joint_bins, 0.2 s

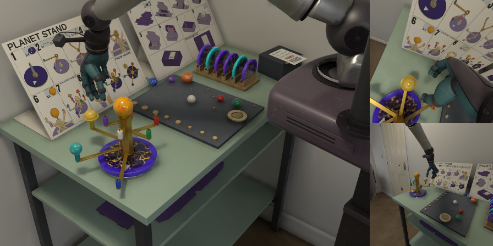R joints -32 64 -11 62 4 44 33, 621 276 141, -41 6 -91, 90 -13 -41, 50, tips 15 14 124, 23 79 125, 6 79 125, -10 40 62, -22 40 55. Torso joints 863. Base. Camera -308 833 764, 60 -57 -56, -69 -72 0

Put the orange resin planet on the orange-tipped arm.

131 119 114 153 129 106 144 132 128 128 128 128 128 128 128 128 128 128 128 129 129 127 129 128 128 128 128
